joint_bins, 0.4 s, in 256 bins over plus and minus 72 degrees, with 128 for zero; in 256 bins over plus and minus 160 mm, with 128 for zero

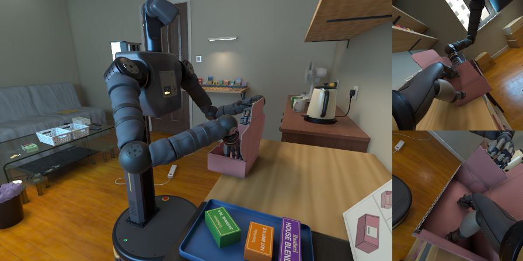R joints 38 34 -52 107 71 -70 -34, 438 -50 766, 1 2 -100, 6 100 2, 89, tips 14 -5 124, 21 99 125, 4 99 125, -12 99 122, -28 99 105. L joints 19 31 -8 99 104 -90 -66, 443 150 859, -3 -56 -83, 6 83 -56, 47, tips 16 -25 126, 20 -84 128, 4 -90 125, -12 -95 121, -28 -96 107. Torso joints 619. Base. Camera 631 -800 1154, -41 86 -31, 91 43 -1

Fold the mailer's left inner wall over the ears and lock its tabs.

128 128 128 128 128 128 128 197 129 128 128 128 128 128 128 128 128 128 128 128 128 128 128 128 124 123 130 123 133 130 181 127 153 128 129 120 126 128 127 128 128 133 128 128 131 129 128 128 128 128
